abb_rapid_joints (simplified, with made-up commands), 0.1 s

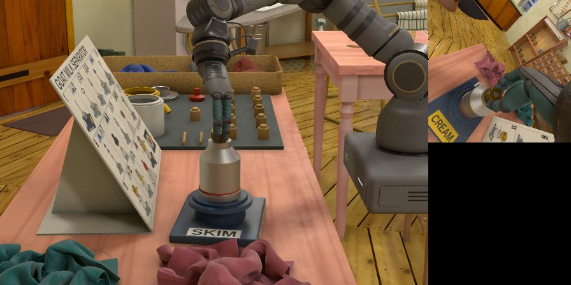R joints 23 48 74 83 -18 58 -54, 455 278 992, 0 -1 -100, -7 100 -1, 28, tips 13 16 105, 18 56 105, 4 58 105. Torso joints 511. Base. Camera 462 1432 1343, 0 -95 -31, -100 0 0
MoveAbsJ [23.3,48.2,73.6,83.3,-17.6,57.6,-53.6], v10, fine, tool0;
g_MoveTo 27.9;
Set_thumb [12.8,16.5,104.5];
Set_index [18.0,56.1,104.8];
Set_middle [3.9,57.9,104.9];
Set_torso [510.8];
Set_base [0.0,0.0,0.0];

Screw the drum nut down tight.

MoveAbsJ [23.5,25.6,63.1,100.6,-14.4,33.0,-15.7], v1000, fine, tool0;
g_MoveTo 12.6;
Set_thumb [13.8,28.5,102.5];
Set_index [16.9,53.1,103.8];
Set_middle [3.4,56.6,104.1];
Set_base [0.1,0.1,0.0];
